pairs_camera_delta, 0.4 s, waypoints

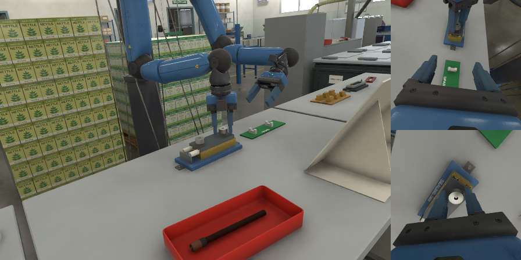R 92 -2 886, 8 93 35, 99 -5 -10, 39. L 236 -112 981, -59 77 -24, -62 -24 75, 80. Base. Camera 390, -8 -93 -35

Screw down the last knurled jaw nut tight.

R: position x=+0 y=+0 z=+0 rotation rx=-4.2 ry=-47.7 rz=-18.1 | L: position x=+0 y=+0 z=+0 | base forward=+0 left=+0 turn_left=+0.0
